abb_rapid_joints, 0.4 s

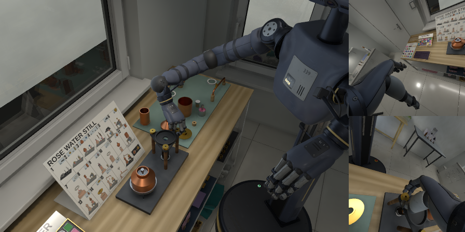R joints 38 41 -42 83 90 -89 -84, 479 -222 172, -1 0 -100, -33 94 0, 17, tips 14 32 124, 24 65 125, 6 63 125, -10 43 56, -22 41 51. L joints 49 79 -10 128 83 -99 40, 411 351 521, 0 0 -100, -100 0 0, 96, tips 15 12 123, 21 -106 124, 4 -106 125, -13 -107 122, -28 -104 102. Torso joints 801. Base. Camera 810 645 1077, -26 -70 -66, -94 33 2
T_ROB_R: MoveAbsJ [38.1,41.0,-42.1,82.8,89.9,-88.6,-84.2], vmax, fine, tool0;
T_ROB_R: g_MoveTo 17.3;
T_ROB_R: Set_thumb [14.0,31.9,124.4];
T_ROB_R: Set_index [23.7,65.2,124.9];
T_ROB_R: Set_middle [6.1,63.3,125.0];
T_ROB_R: Set_ring [-10.1,42.7,56.2];
T_ROB_R: Set_little [-21.7,41.5,51.1];
T_ROB_L: MoveAbsJ [49.2,78.6,-10.1,128.3,82.7,-98.8,40.2], vmax, fine, tool0;
T_ROB_L: g_MoveTo 96.0;
T_ROB_L: Set_thumb [15.0,12.0,123.1];
T_ROB_L: Set_index [21.1,-105.7,124.2];
T_ROB_L: Set_middle [4.0,-106.2,125.3];
T_ROB_L: Set_ring [-12.5,-106.9,121.5];
T_ROB_L: Set_little [-28.1,-104.4,102.2];
Set_torso [801.1];
Set_base [0.0,0.0,0.0];

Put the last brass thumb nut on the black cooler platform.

T_ROB_R: MoveAbsJ [38.0,41.0,-42.1,82.8,89.9,-88.5,-84.3], vmax, fine, tool0;
T_ROB_R: g_MoveTo 24.7;
T_ROB_R: Set_thumb [13.8,27.5,124.9];
T_ROB_R: Set_index [24.0,68.9,125.1];
T_ROB_R: Set_middle [6.1,67.8,125.2];
T_ROB_R: Set_ring [-10.5,42.2,55.9];
T_ROB_R: Set_little [-21.1,41.0,51.5];
T_ROB_L: MoveAbsJ [49.3,78.5,-10.1,128.3,82.7,-98.9,40.2], vmax, fine, tool0;
Set_base [0.0,-0.1,0.0];
